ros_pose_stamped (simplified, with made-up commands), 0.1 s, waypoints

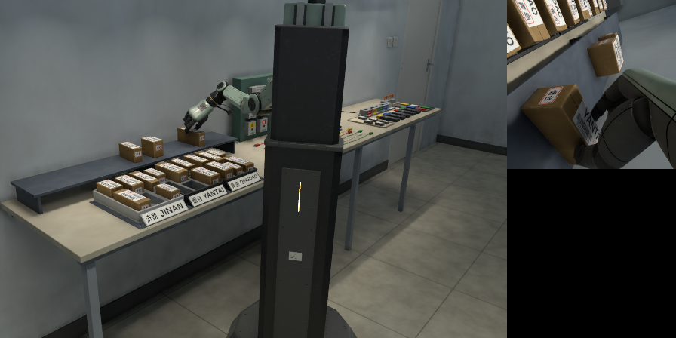R 527 615 73, 27 51 -82, -89 46 0, 25, tips 20 25 148, 20 85 150, 8 52 87, -13 49 77. Base. Camera -1602 -93 666, 93 17 -34, 19 -98 3
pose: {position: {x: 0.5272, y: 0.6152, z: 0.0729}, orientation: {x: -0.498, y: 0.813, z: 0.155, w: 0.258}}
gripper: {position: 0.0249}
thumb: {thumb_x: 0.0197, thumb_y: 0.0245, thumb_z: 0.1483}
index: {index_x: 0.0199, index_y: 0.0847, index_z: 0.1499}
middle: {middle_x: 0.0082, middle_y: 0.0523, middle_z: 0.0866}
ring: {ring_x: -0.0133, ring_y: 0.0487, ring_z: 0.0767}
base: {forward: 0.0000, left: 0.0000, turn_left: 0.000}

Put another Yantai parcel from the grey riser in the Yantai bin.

pose: {position: {x: 0.5257, y: 0.6150, z: 0.0802}, orientation: {x: -0.498, y: 0.813, z: 0.155, w: 0.258}}
gripper: {position: 0.0099}
thumb: {thumb_x: 0.0207, thumb_y: 0.0361, thumb_z: 0.1464}
index: {index_x: 0.0209, index_y: 0.0747, index_z: 0.1480}
middle: {middle_x: 0.0082, middle_y: 0.0523, middle_z: 0.0827}
ring: {ring_x: -0.0133, ring_y: 0.0487, ring_z: 0.0734}
base: {forward: 0.0007, left: 0.0000, turn_left: 0.000}
